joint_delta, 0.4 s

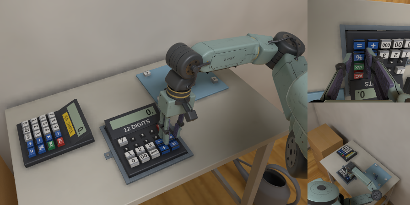R joints 33 93 -70 131 -75 94 -84, 513 219 868, -1 16 -99, -7 99 16, 30. Torso joints 569. Base. Camera -9 459 1510, 70 -26 -67, -38 -92 -4

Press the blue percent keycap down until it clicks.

R462563481466538539511500 B500500500
